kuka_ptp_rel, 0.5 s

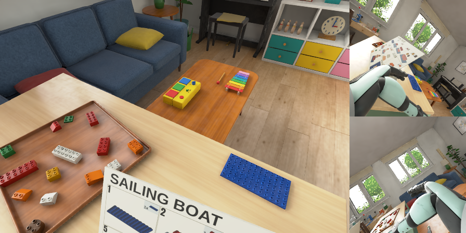R joints -27 46 -2 123 34 14 79, 368 -301 267, 60 80 -2, 79 -58 21, 81, tips 13 -10 103, 18 89 104, 3 90 105. L joints -11 66 -22 105 -14 34 130, 361 279 182, 10 -98 -16, -99 -11 5, 81, tips 13 10 103, 18 -89 104, 3 -89 105. Torso joints 316. Base. Camera 739 360 549, 40 -59 -70, -83 -56 0

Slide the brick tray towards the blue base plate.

R: PTP_REL {A1 0.07, A2 -0.04, A3 -0.02, A4 -0.01, A5 0.02, A6 -0.09, A7 0.00}
L: PTP_REL {A1 0.08, A2 -0.01, A3 -0.05, A4 -0.09, A5 -0.01, A6 0.05, A7 0.02}
SET_base({forward 27.3, left -90.8, turn_left 10.55})
